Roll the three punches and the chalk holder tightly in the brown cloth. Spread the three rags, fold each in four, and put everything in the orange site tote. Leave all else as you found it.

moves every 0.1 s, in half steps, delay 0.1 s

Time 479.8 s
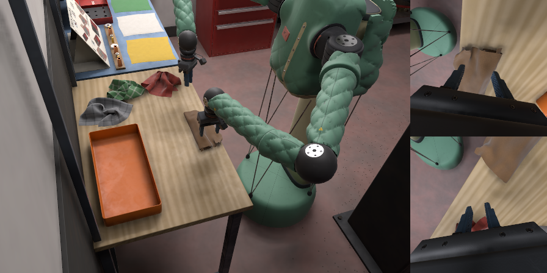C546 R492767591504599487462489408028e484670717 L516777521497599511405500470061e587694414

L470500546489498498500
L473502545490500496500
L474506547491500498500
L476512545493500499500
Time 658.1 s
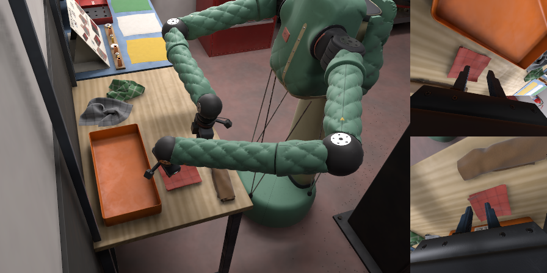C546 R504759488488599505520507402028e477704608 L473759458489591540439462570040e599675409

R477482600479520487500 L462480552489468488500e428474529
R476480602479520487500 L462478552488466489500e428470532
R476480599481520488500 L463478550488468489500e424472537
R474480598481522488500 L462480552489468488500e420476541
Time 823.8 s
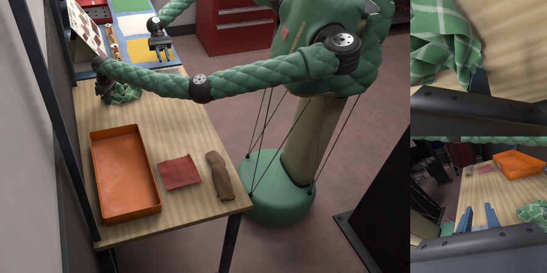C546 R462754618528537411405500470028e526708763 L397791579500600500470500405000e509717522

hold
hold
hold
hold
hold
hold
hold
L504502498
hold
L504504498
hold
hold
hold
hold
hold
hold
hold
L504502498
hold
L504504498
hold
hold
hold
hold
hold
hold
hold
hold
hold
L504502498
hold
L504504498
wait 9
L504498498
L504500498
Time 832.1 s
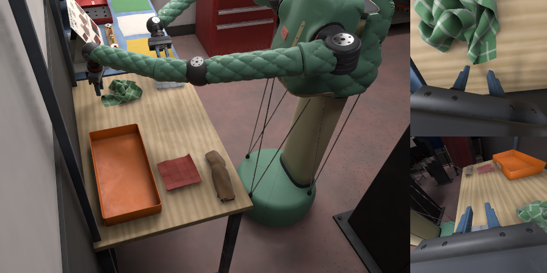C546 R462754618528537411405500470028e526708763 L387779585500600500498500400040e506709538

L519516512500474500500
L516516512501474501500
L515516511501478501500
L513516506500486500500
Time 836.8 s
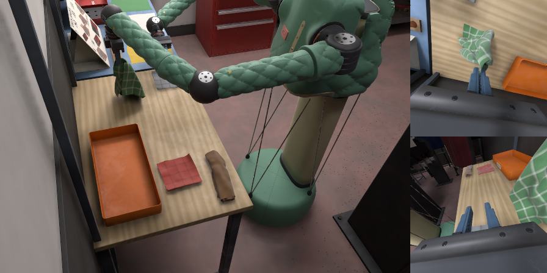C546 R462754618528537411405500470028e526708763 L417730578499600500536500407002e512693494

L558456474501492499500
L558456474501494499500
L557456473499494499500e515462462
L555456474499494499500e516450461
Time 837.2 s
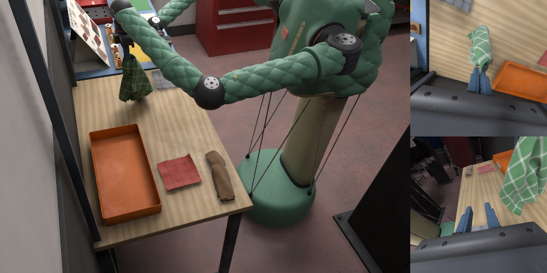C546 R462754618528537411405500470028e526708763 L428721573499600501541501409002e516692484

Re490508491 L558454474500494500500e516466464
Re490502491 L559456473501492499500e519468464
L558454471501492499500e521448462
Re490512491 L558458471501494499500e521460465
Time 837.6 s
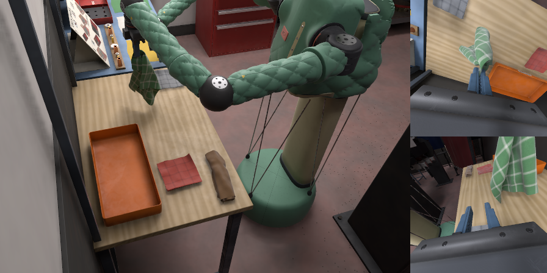C546 R462753618528537411405499470028e526708763 L439713568499600500545501411002e521682473

L557460473500494500500
L559466470500492500500
L558466469501492499500e529460462
L562476464501492499500e533452460
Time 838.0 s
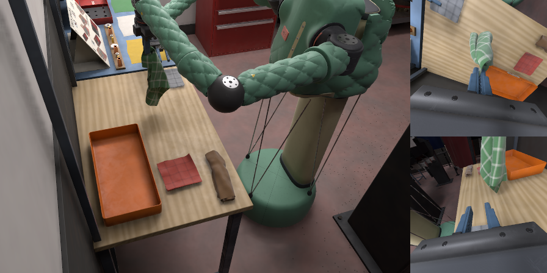C546 R462754618528537411405500470028e526708763 L451705562499600500549501413002e527675463

L564478461500494500500
L564482461500494500500
L563482460500492497500
L563484460500492497500
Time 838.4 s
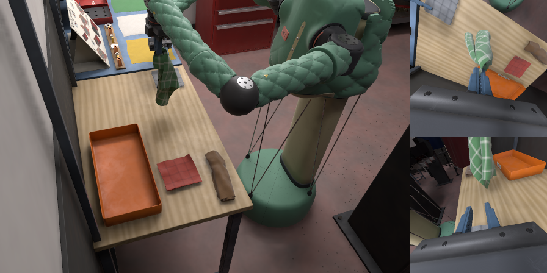C546 R462754618528537411405500470028e526708763 L464701555498600500554501416002e536668452

L560484460500492500500
L563482460500492500500
L560484463500494500500
L553486467501494499500e531494471
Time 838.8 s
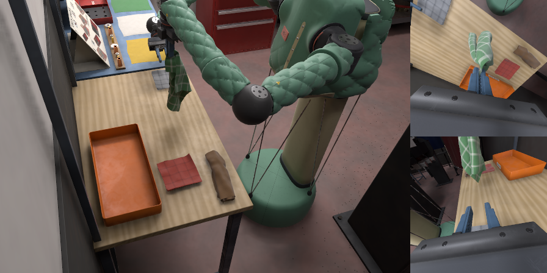C546 R462754618528537411405500470028e526708763 L476698546499600500559501419002e545668443

L538488475e522494482
L523492486500498500500e509504490
L511498494e497510500
hold
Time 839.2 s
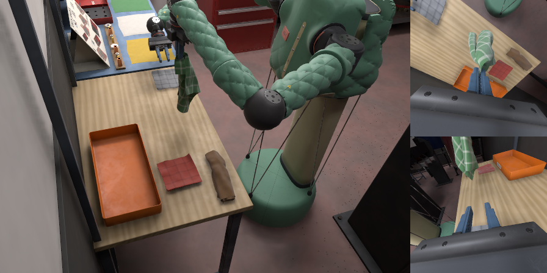C546 R463754618528537411405500470028e526708763 L484697541499600500561501421002e551667437

L504498498
L504496498500498500500
hold
hold
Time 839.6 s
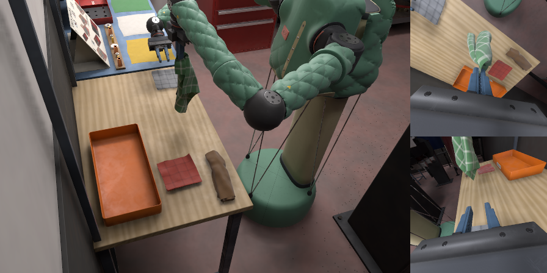C546 R462754618528537411405500470028e526708763 L484697541499600500561501421002e551667437

hold
hold
L503498500
hold
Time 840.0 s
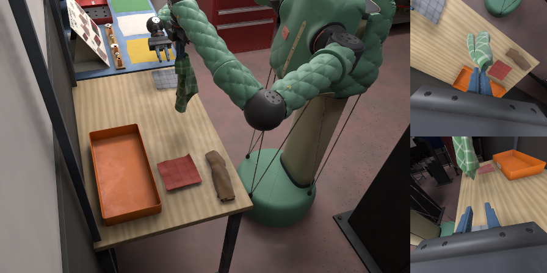C546 R462754618528537411405500470028e526708763 L484696541499600500561501421002e551667437

hold
hold
hold
hold
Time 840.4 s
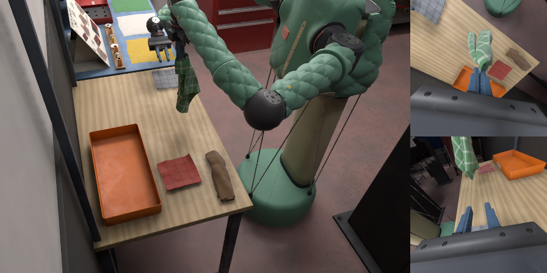C546 R462754618528537411405500470028e526708763 L484697541499600500561500421002e551667437

hold
hold
hold
hold
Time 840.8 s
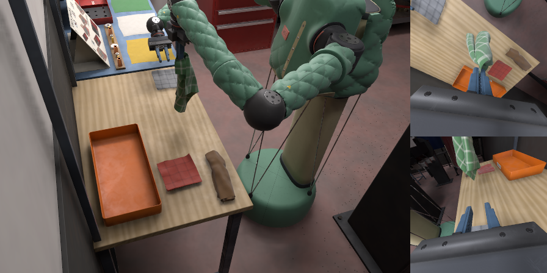C546 R462754618528537411405500470028e526708763 L484696541499600500561501421002e551667437

hold
hold
hold
hold
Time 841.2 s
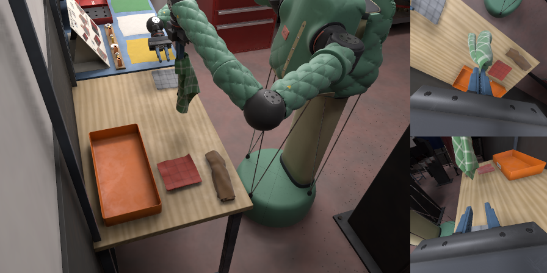C546 R462754618528537411405500470028e526708763 L484696541499600500561501421002e551667437

hold
hold
hold
hold
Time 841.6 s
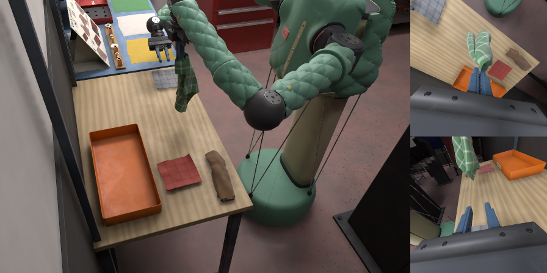C546 R462754618528537411405500470028e526708763 L484696541499600500561500421002e551667437

hold
hold
hold
hold
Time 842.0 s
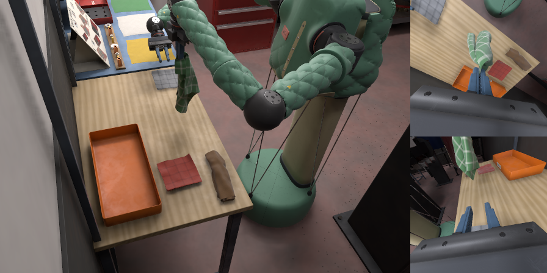C546 R462754618528537411405500470028e526708763 L484696541499600500561500421002e551667437

hold
R503496497500500500497 L504496498500504500500
R503494494 L504496498500508500500
R502488486501498501500 L506498500500514500500
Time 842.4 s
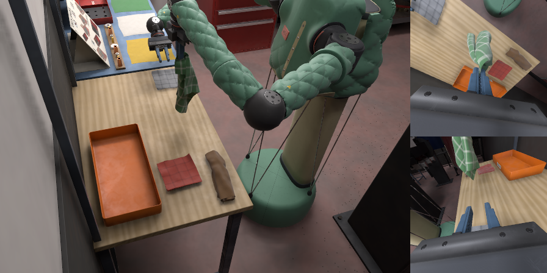C546 R462754618528536411405500470028e526708763 L484696541499600500560500420002e551667437

R502482477501496501500 L508498500500522500500
R501478472500494500500 L508498500500528500500
R501476469500492500500 L508498500500530500500
R501476466500492500500 L510498501500532500500
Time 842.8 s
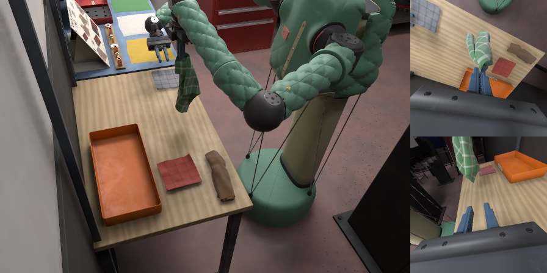C546 R462751614531537412406500467025e523709761 L485697542499600500546500411002e551668437

R502474464501494499500 L510498501500532500500
R502472464500494500500 L510498501500532500500e493502507
R502472464501492501500 L508496500500532500500e499486504
R501476466501492501500 L508496500500532500500e502472504
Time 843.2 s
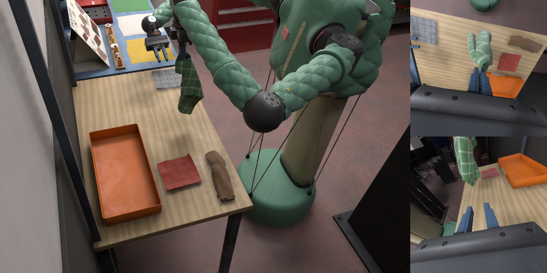C546 R462746606535537414408500462025e518711756 L486697542500600500524500403002e551669437

R501472463500494500500 L510494501500532500500
R501476466500494500500 L510498501500532500500
R501474466500492500500 L507498501500532500500
R501474466500492500500 L507498501500532500500
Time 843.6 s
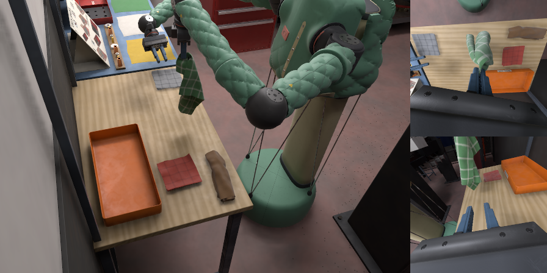C546 R462741599540537416410500457025e512712750 L488697542500600500501500400002e552665436

R502474464500494500500 L510498501501532499500e495508503
R502474467501494501500 L510498501500532500500
R504474466501494501500 L510496501500532500500
R504476463500492500500 L510498501500532500500
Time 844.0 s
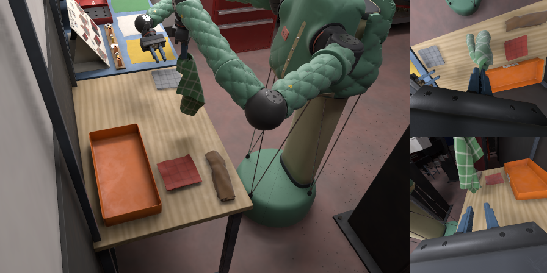C546 R461736593544538419412500453025e507712745 L489697543500600500478500402002e552666436

R504480463500492500500 L508498500500532500500
R506480463500494500500e467504459 L507498501500532500500
R509482463500494500500e468502461 L507496501500532500500
R511482461500492500500 L510496501500532500500
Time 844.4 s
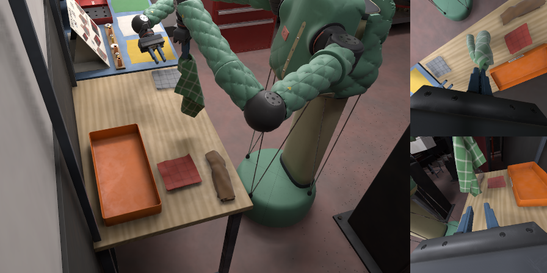C546 R462733585548538421414500448025e501713738 L490697543500600500456500410002e552667437

R509482460500492500500 L508496500500532500500
R509484460500492500500 L508498500500532500500e497506500
R511484461500494500500 L508498500500532500500e500484503
R509484463500494500500 L510496501500532500500e506470500
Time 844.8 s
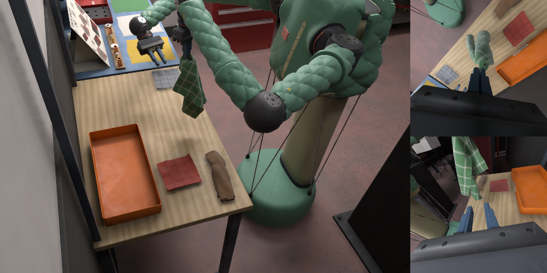C546 R463730577553538424418501443025e495713731 L491697543500600500437500423002e552668437

R509484463499492501500 L509496502500532500500e501484501
R511484461499492501500 L509496502501532501500e496502504
R509484460500494500500 L508498500500532500500
R509484460500494500500 L508496500500532500500
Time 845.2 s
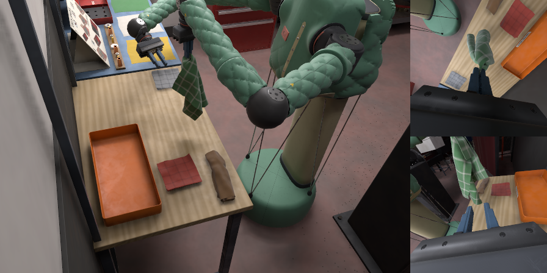C546 R465727569557537426421500439025e491714724 L492697544500600500420500440002e553663436

R508484461501492501500 L508498500500532500500
R509482463501492501500 L509496502500532500500
R509482463500492500500 L510498501500532500500
R510486468500494500500 L507498501500530500500
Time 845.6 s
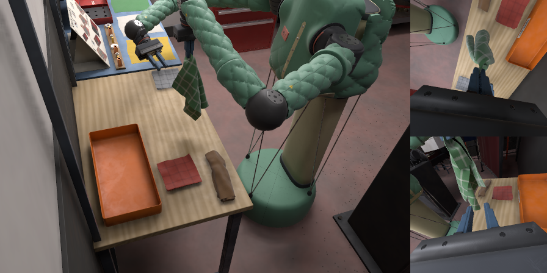C546 R466724561560538430424500435025e486714716 L493697544500600499408500460002e553665436

R508488473500496500500 L507496501500526500500
R506490481500496500500 L506496500500518500500
R505494488 L506498500500512500500
hold
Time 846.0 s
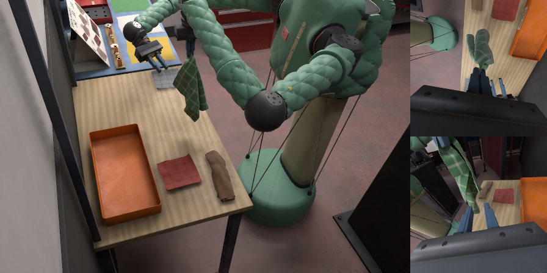C546 R467723557563538432427500432025e483714710 L494697544500600499403500475002e552666436

R503496497
hold
hold
hold
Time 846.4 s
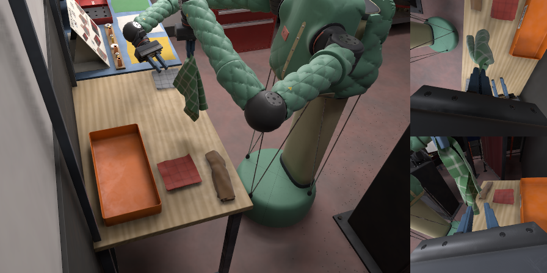C546 R467723556563538432427500432025e483714709 L494697545500600499403500477002e552667436

hold
hold
hold
hold
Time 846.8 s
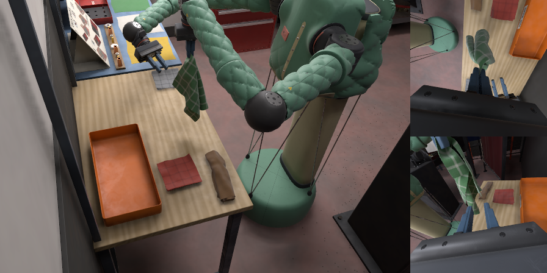C546 R467723556563538432427500432025e483714709 L494697544500600499403500477002e552667436

hold
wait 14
R505498497
R508500491
R515502484e492502479
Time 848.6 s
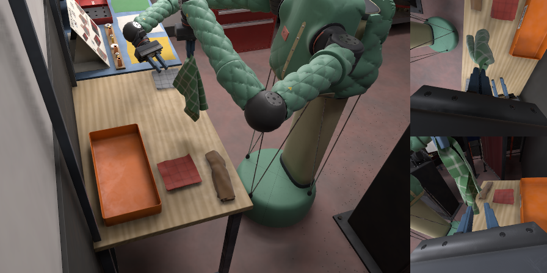C546 R467723556563538432427500432025e483714709 L494697544500600499403500477002e552667436

R520504478
R521504473 L504496498
R524508470
R524506470
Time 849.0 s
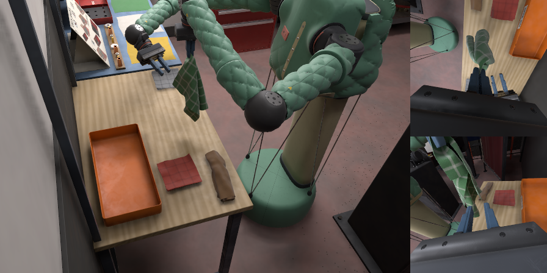C546 R470724552563538432427500432025e482714706 L494697544500600499403500477002e552666436

R527506470
R525508472
R526510475
R526510475
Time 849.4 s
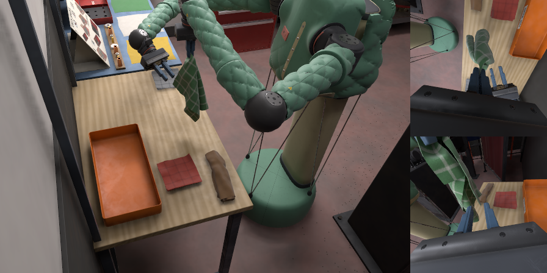C546 R474726546563538432427500432025e481716703 L494697544500600499403500477002e552666436

R527508473
R527510476e493510475
R523510480e493506478
R516506485
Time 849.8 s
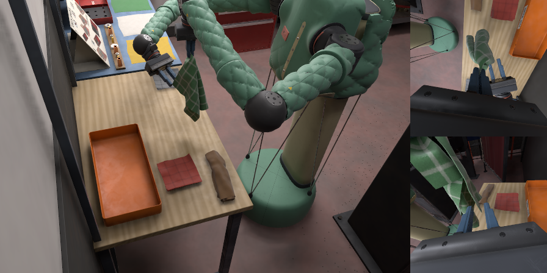C546 R479729541563538432427501432025e480717699 L494697544500600499403500477002e552666436

R511500491
R507498495
R504498498
R503498500
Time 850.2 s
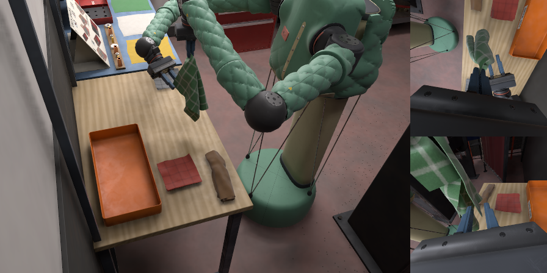C546 R482730538563538432427500432025e479717698 L494697544500600499403500477002e552666436

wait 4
R501498501
hold
hold
hold
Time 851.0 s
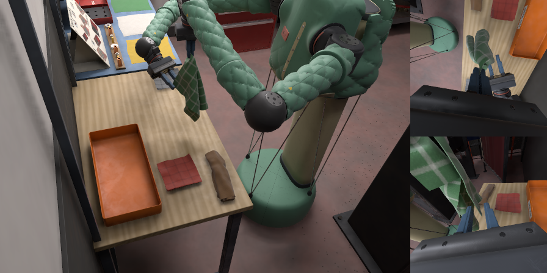C546 R481730539563538432427500432025e479717698 L494697544500600499403500477002e552666436

R503496500500500500475
hold
hold
hold
hold
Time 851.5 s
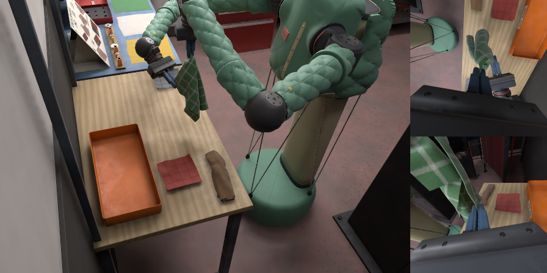C546 R481730539563538432427501432002e479717698 L494697544500600499403500477002e552666436

hold
hold
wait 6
R502496504503500503500 L503498497501500501500
R500492508504502504500 L504498493504500501500
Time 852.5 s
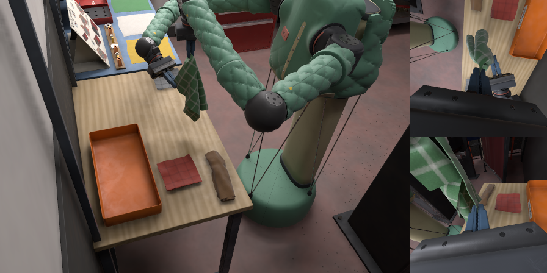C546 R481730539563538432427501432002e479717698 L494697544500600499403500477002e552666436

R497486516507502507500 L506498484509500502500
R495482520512504511500 L507498480510500504500
R493478523515504513500 L509500475512498505500
R493476526515504513500 L509500475513498504500
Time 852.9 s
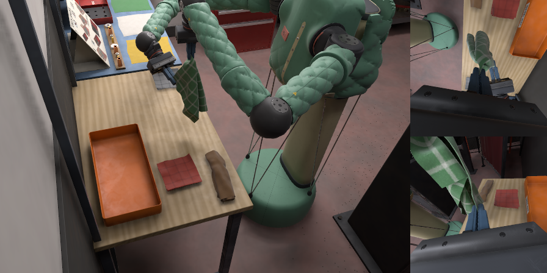C546 R480728542559546433425501434002e479712700 L494697541498600505403500476002e556669433

R493474526515504513500 L506502476513500504500
R493476523515504513500 L504504477513500504500e531520477
R493474523515504513500 L503506479513498504500e533524476
R494474522515504513500 L503506481512498505500
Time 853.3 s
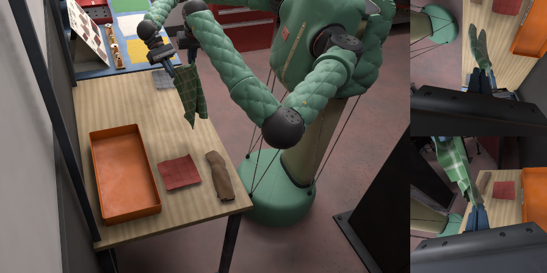C546 R478723547552558437423500436002e478702704 L495698536496599515403499475002e564673427

R493472520515504513500 L503506484512500505500
R494470519515504513500 L503506484514500505500
R497470516518504513500 L502508483514500505500
R497470516519506515500e494448492 L501508484514498505500
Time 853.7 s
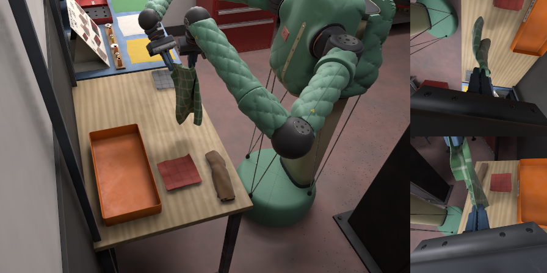C546 R476718551545569443421500438002e478693706 L495700532492597524403499474002e571678422

R497470516519506515500e492446488 L499508486514498505500
R497468516519506515500e493448483 L499512489517498505500
R499470516521506513500e493454481 L499516489517500505500
R499464516519506515500e495454482 L497514489517500505500
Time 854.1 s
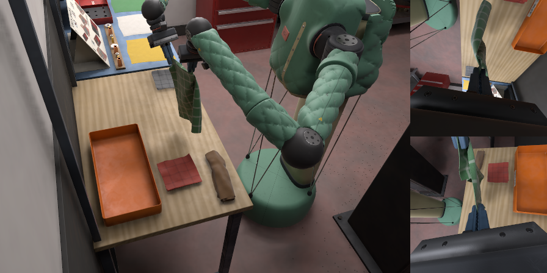C546 R475712554535580451419500442002e477681705 L495703529489593535404498473002e578683418

R499466516518506513500e496452480 L498516490516500506500
R501464514519506515500e496452480 L498518493516498506500
R502462513521506513500 L497518495517498505500
R502464513521506513500 L496518496516498503500
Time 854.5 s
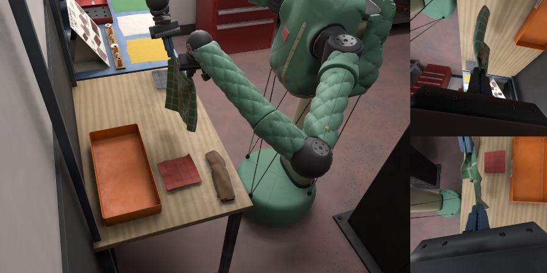C546 R475705557525589462416500446002e477670703 L494707527485588546404498473002e585689414

R499464513521506513500 L494516497516498503500
R498464511522506514500 L492516500516498503500
R499462510523506513500 L493518502516498503500
R500460508523506513500 L493518502516496503500
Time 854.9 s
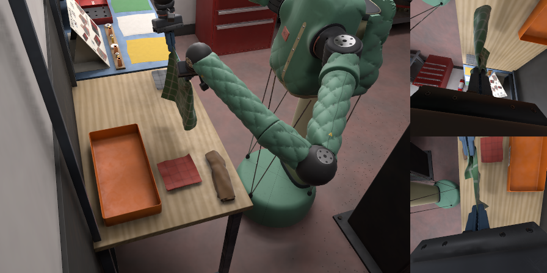C546 R476699557515596475414500449002e477659698 L492710528482580557404498472002e590696413

R502458507523506513500 L492518503517496502500
R503458505523508513500 L492520503516496501500
R503460505522508512500e502448453 L490520505514496502500
R503462505520506510500 L493518505511496502500
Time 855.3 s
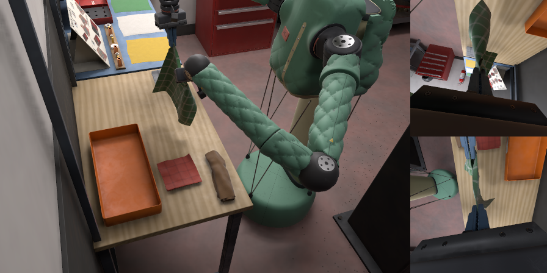C546 R476693557505599490411500454002e477648690 L489713530479571567404499471002e593702412

R502464507515504508500 L495516503508496500500
R502470507512502505500 L496516502504496498500
hold
hold
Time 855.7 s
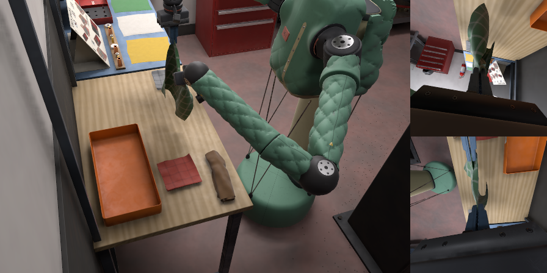C546 R477690556500600500410500456002e478641683 L488715531477565573405499470002e595706413

hold
hold
hold
hold
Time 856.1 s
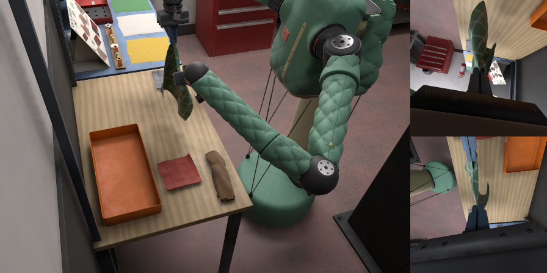C546 R477690556500600500410500456002e478640683 L487715531477565573405499470002e595707413

hold
hold
hold
hold
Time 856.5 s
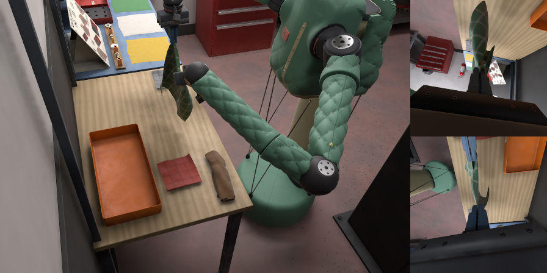C546 R477690556500600500410500456002e478640683 L487715531477565573405499470002e595707413

L502498504500500500500
hold
hold
L504504496
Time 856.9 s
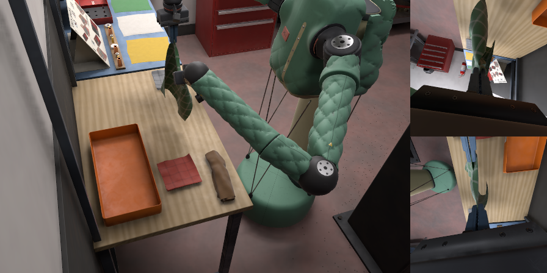C546 R477689556500600500410500456002e478640683 L487714532476563574404498471002e594707413

hold
L502498504500500500500
hold
hold
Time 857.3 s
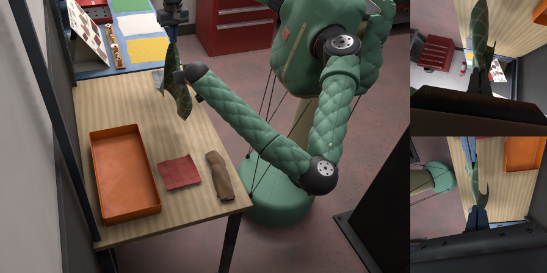C546 R477689556500600500410500456002e478640683 L487714533476562574404498471002e595707413

R502492507500500500500
L503498503500500500500
hold
hold
